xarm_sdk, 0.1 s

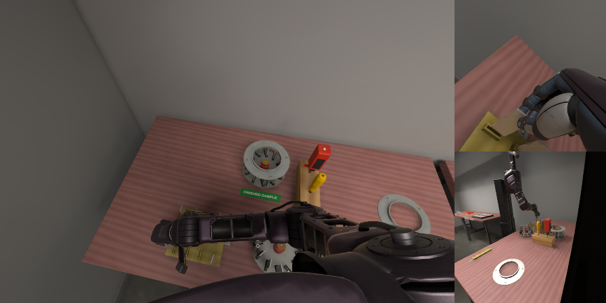R 283 131 104, 0 0 -100, 42 91 0, 0, tips 13 34 104, 20 46 105, 5 45 105, -8 34 54, -18 33 49. Base. Head -14 56. Camera 119 -18 797, 54 -13 -83, -23 -97 0
arm.set_servo_cartesian([283.3, 130.8, 103.5, -180.0, 0.1, 155.2])
arm.set_gripper_position(0)
arm.move_thumb(12.8, 34.5, 103.9)
arm.move_index(19.7, 45.7, 105.2)
arm.move_middle(5.1, 45.3, 104.9)
arm.move_ring(-8.4, 34.0, 53.8)
arm.move_little(-17.7, 33.2, 48.5)
base.move(0.0, 0.0, 0.0)
head.move(-13.5, 56.5)

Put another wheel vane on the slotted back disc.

arm.set_servo_cartesian([283.6, 130.9, 160.6, -179.9, 0.1, 155.2])
arm.move_thumb(13.8, 46.2, 99.2)
arm.move_index(18.7, 38.7, 102.2)
arm.move_middle(4.6, 38.4, 102.2)
arm.move_ring(-8.5, 34.1, 52.5)
arm.move_little(-17.7, 33.2, 46.5)
base.move(0.0, 0.1, 0.0)
